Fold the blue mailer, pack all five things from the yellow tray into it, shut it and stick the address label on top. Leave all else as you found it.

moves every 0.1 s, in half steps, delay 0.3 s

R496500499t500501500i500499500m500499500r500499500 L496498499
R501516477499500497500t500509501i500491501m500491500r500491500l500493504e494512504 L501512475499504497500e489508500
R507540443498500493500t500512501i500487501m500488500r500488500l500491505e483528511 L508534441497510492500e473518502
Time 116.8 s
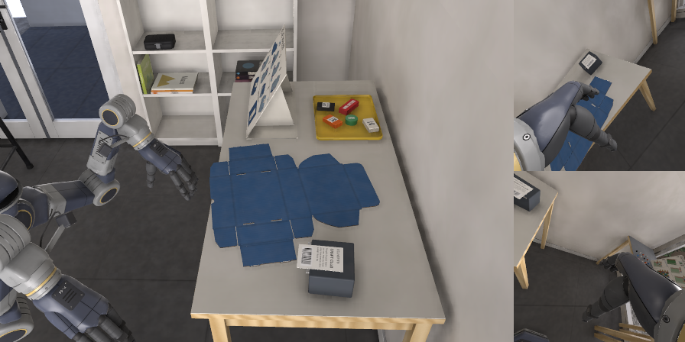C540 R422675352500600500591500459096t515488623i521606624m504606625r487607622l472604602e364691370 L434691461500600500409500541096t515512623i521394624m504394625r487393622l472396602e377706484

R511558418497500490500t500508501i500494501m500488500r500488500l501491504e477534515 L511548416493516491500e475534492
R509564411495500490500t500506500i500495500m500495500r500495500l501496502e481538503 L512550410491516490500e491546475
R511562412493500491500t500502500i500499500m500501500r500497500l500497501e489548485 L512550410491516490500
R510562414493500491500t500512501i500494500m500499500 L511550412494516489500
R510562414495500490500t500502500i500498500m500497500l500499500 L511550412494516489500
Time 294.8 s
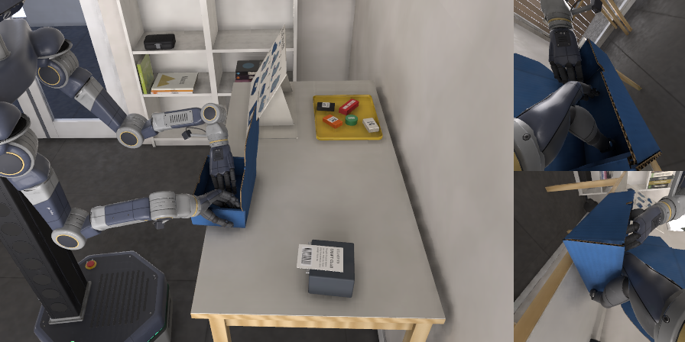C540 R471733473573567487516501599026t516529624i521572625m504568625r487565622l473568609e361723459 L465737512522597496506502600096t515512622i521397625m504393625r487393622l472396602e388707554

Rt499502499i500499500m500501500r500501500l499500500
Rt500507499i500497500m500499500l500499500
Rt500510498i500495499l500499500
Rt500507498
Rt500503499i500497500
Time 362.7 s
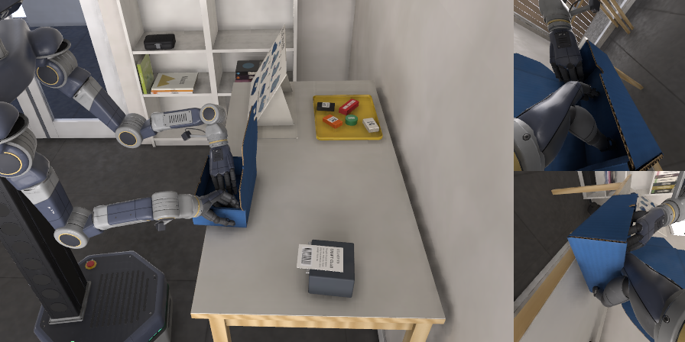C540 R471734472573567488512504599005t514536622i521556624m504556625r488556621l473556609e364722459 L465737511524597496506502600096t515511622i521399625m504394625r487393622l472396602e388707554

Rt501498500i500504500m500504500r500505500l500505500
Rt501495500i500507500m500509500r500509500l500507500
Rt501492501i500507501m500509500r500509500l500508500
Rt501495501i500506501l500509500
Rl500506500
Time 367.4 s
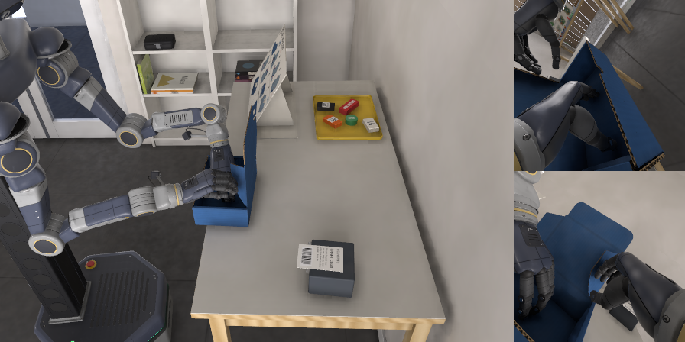C540 R471708478573564522562423518026t515526624i521567625m504567625r488568621l473570609e347723455 L466737511523597496505502600096t516512622i520400626m504394625r487393622l472396602e388707554

R532500507498510500500
R515500503500506500500i500503500 Li503509502
R504502501
R492502499i500504501m500502501
R475502498498498502500
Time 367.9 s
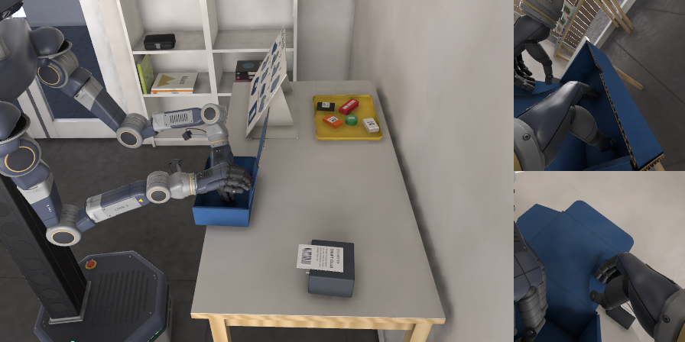C540 R482708482576564509563423509025t515526624i521566625m504566625r488568621l473570609e355723463 L466737511523597496505502600096t516512622i520399626m504394625r487393622l472396602e388707554

R450502495499496504500m500502501
R430502494m500501500 Li503509502
R422500493501496504500m500499500
R424500493499496504500
R451500497i500499500m500499500e465490441 Li504509502
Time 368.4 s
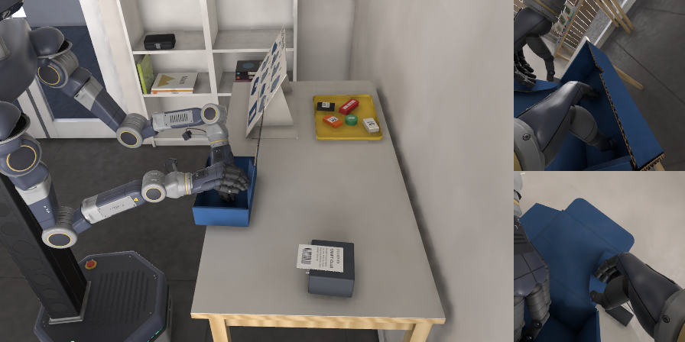C540 R477708481576565510564424509027t515526624i521569626m504568626r488568621l473570609e351723459 L466737511523597496505503600096t517512622i520399626m504394625r487393622l472396602e388707554

R482502501i500498499
hold
hold
hold
R500500500 Lt501495501
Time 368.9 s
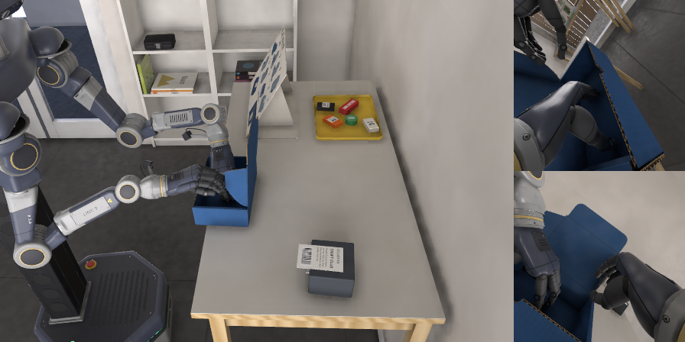C540 R462708480574566511565425510027t515526624i521569626m504567626r488568621l473570609e340722443 L466737511523597496505503600096t517512622i521400626m504394625r487393622l472396602e388707554

hold
Li503509502
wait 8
Lt501495501
hold
hold
Li502509502
Lt500495501
hold
hold
hold
hold
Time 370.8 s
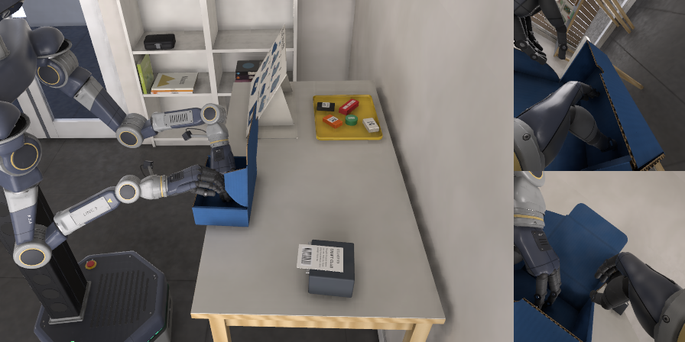C540 R462708480574566511565425511026t515526624i521568625m504567626r488568621l473570609e340722443 L466737511523597496505503600096t516512622i520399626m504394625r487393622l472396602e388707554

hold
Li503509502
R500498502t500497500i500503500m500503499r500503500l500503500
R491466516500506502500t500488500i500511500m500512499r500512500l500512500
R481426530501512504500t500481500i500519500m500519500r500517501l500519500
R483406531503514506500t500481500i500519500m500518500r500515501
R495406531507510505500t500487500m500512500r500513500
R521408525513504504500l501503499
R544412519518498501500l500503499
R559418512522496498500
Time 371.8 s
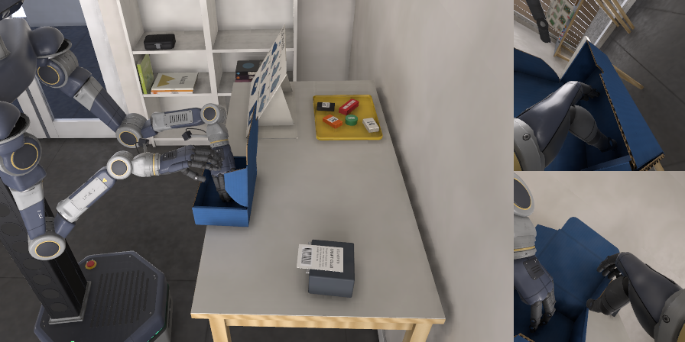C540 R458692485573568506568427504066t515507624i521588625m504587625r487586622l472589609e345723451 L466737511523597496505503600096t516512622i521399626m504394625r487393622l472396602e387707554

R565424509522494498500
R578448503520492500500
R590478492517490503500 Li504509502
R579510488514488500500
R555536490513486494500
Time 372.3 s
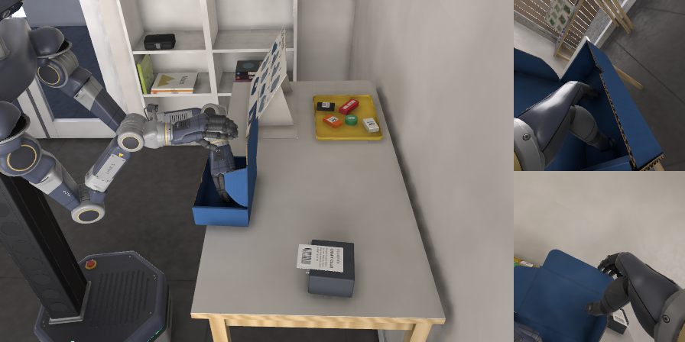C540 R472670490572566521569428493073t515503624i521591625m504590625r487591622l473592608e367717478 L466737511523597496505503600096t516512622i521399626m504394625r487393622l472396602e387707554

R531554492512484488500
R513560494513484483500 Lt499495501
R509546494513484479500
R511526496510482474500e480518457
R513516496509482472500e491510463
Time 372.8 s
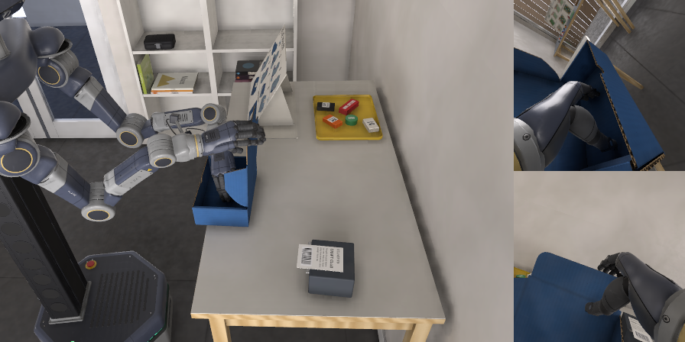C540 R488676489571560538567426493073t515503624i521591625m504590625r487592622l472592608e377715476 L466737511523597496505503600096t516512622i521399626m504394625r487393622l472396602e387707554

R513514496508484474500e499506470
R515518495508484474500e505500483
R517522495507482472500i499497501e515496495 Li503509502
R523528494505486471500
R529540493501492471500t498502500i498494501
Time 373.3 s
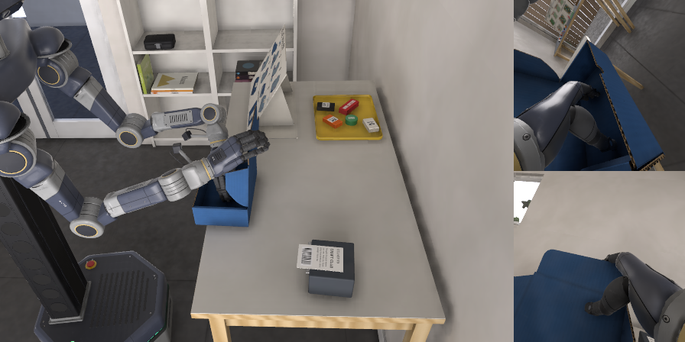C540 R491681488575539554548413496075t516502624i522594625m504591625r487592622l472592608e373719465 L466737511524597496504503600096t516512622i521399626m504394625r487393622l472396602e387707554

R527552491499498474500i498491502m500498501
R513556494502500475500i498490502
R495548497502500479500i498491501
R478538500502500486500i498492500
R466530504501500492500t500498500
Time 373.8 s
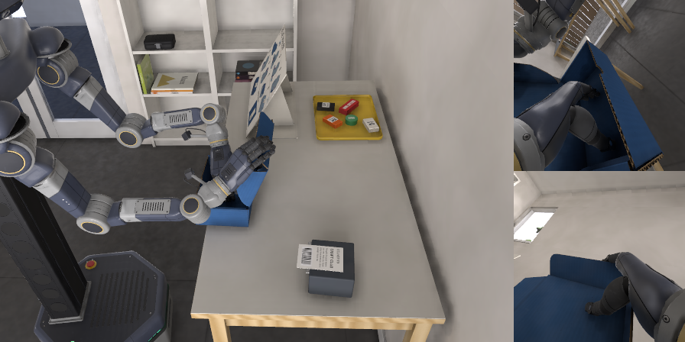C540 R496687487577519561525403499075t515503624i522594625m504591625r487592622l472592608e378717466 L466737511524597496505503600096t515511622i521399626m504394625r487393622l472396602e387707554

R461518507502498498500i499497500
R457514510501498504500t500499500m500501500
R457516510502498510500i500499501
R459520509504498511500
R463526509504498513500i501500500r500498500
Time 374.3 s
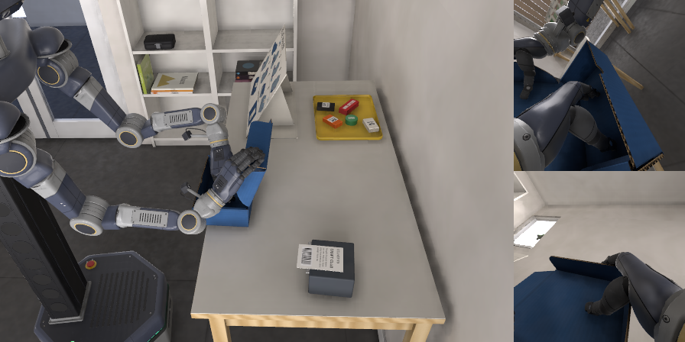C540 R489693487579512560516401499071t515503624i520588625m504590626r487592622l472595607e373719467 L466737511523597496505503600096t515512622i521399626m504394625r487393622l472396602e387707554

R471534507503498520500i501501499l500496502
R483546507504500524500i501503499m499497499r500493501l499495502
R497554505505500526500r499489501 Li503509502
R505554503i500502500m499493499r499486501l498490504
R511554502505498517500m499491500r499484502l497488505 Lt502496501i503509502
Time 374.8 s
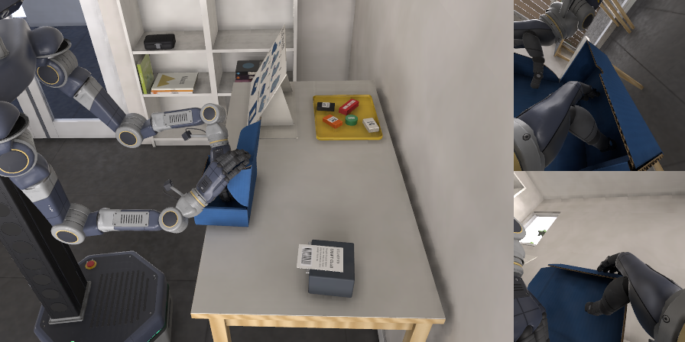C540 R478696489577519561526404497073t515503624i521588626m504595626r488600620l473600605e360722463 L465737511524597496505503600096t515511622i521399626m504394625r487393622l472396602e387707554

R511550502m499489500r499482502l496487506
R503542504m499488500r498480502l496485506 Lt503496501
R483524507509500517500m499488500r498478501l496484506
R465502510509500517500m500491500r498477501l496483506 Lt504496501
R455482510509500515500m500499500r499480500l497484505
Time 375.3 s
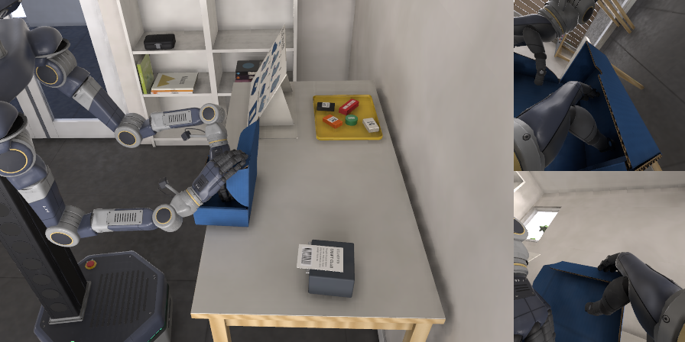C540 R476696489576524560531405499075t515503624i521591625m504595625r488602620l475599605e357723461 L465737511524597496505503600096t514511622i520400626m504394625r487393622l472396602e387707554

R459476509508498511500m500504500l497488503
R477482508m500506500l497495501
Rr500497500l498499500
R501500504r500510501l498502499
Rr501508501l500503499
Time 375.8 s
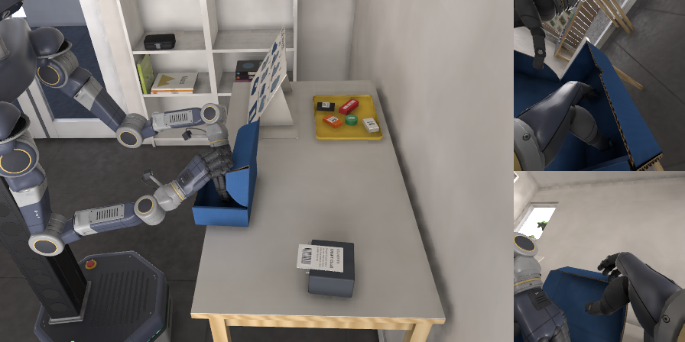C540 R466693490574529561539408496071t515503624i521590625m504588625r487577621l470581612e347723455 L465737511523597496505503600096t515511622i522400626m504394625r487393622l472396602e388707554

Rr501513500l500505499
Rl501503499
Rr500505500l501502499 Lt503496501i501509502
Rl501501499
hold
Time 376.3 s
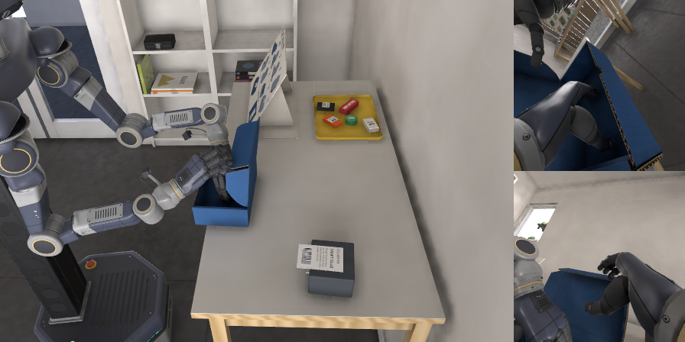C540 R466693491574528561539408495073t515503624i521590625m504591625r488589622l470587610e346723454 L466737511523597496505503600096t515511622i522400626m504394625r487393622l472396602e388707554

Rl501500500
Rl502499500
Rl502497501
hold
Rl501496501 Li501508501
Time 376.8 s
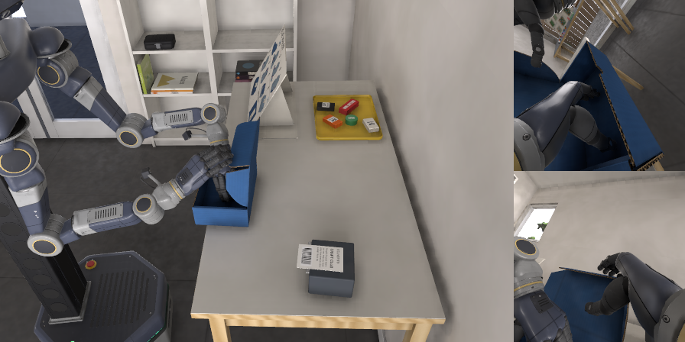C540 R466693491574528562539408495073t515503624i521590625m504591625r488592622l472591608e346723454 L465737511523597496506503600096t515512622i521400626m504394625r487393622l472396602e388707554

Rl501493502
Rl500493502
Rl500493502
Rl500495501 Li501509502
hold
hold
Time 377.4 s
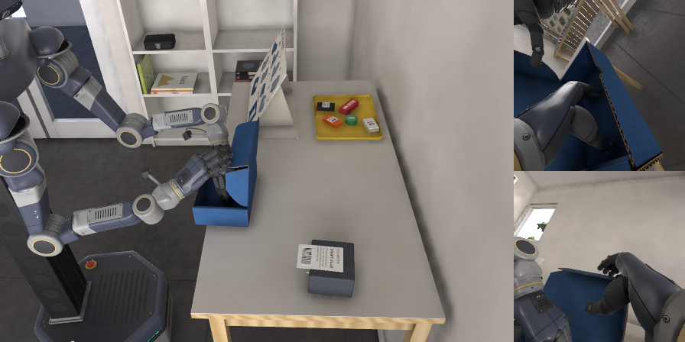C540 R466692491574528561539408495073t515503624i521590625m504591625r488592622l474586610e346723454 L465737511523597496506503600096t515512622i521400625m504394625r487393622l472396602e388707554

Rl500498500 Li500509502
hold
Li500510502
Li501509502
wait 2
R461502485t500493500i500507500m500507500r500507500l502503499 L497484509501500504500t501483503i500511501m500509500r500508500l500505503
R425502468498500500500t500485499i500512500m500516501r500512500l502509497 L496438513501498506500t500479502i500512500m500513500r500512500l501509505
R429500468490496504500i500511499m500514500l502510496 L498400511499498504500t499484501i500507499m500513500r500510499l501509504
